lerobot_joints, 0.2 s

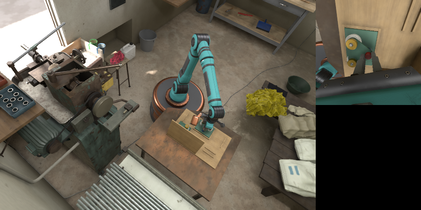R joints -45 1 108 0 71 116, 479 415 875, 0 0 -100, 95 32 -1, 19. Base. Camera 1303 383 2077, -52 -25 -82, -58 80 13
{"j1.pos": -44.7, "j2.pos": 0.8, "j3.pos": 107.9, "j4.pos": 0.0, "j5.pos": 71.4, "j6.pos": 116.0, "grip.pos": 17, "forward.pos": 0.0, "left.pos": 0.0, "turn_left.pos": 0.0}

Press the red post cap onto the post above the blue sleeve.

{"j1.pos": -44.6, "j2.pos": 0.6, "j3.pos": 107.8, "j4.pos": 0.4, "j5.pos": 71.4, "j6.pos": 115.7, "grip.pos": 41, "forward.pos": 0.0, "left.pos": 0.0, "turn_left.pos": 0.0}
